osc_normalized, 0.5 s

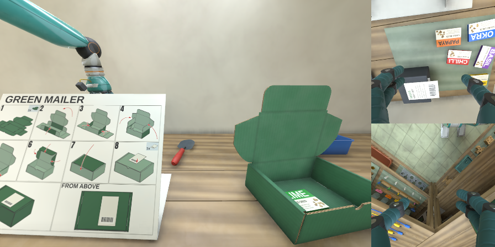R 335 -275 170, 17 0 -99, 2 100 0, 84, tips 0 -52 145, 12 49 147, -12 49 147. L 294 660 175, 8 4 -100, -57 82 -1, 103, tips 0 60 145, 12 -60 146, -12 -60 147. Base. Head 46 16. Camera 173 67 280, 67 69 -27, 72 -70 0

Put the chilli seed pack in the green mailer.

[0.000, 0.000, 0.000, 0.000, 0.000, 0.000, -0.33, 0.000, 0.000, 0.000, 0.000, 0.000, 0.000, 0.000, 0.000, 0.000, -0.289, 0.463, -0.264, 0.000, 0.000, 0.000, -0.63, 0.000, 0.000, 0.000, 0.000, 0.000, 0.000, 0.000, 0.000, 0.000, 0.000, 0.000, 0.000, 0.000, 0.000]
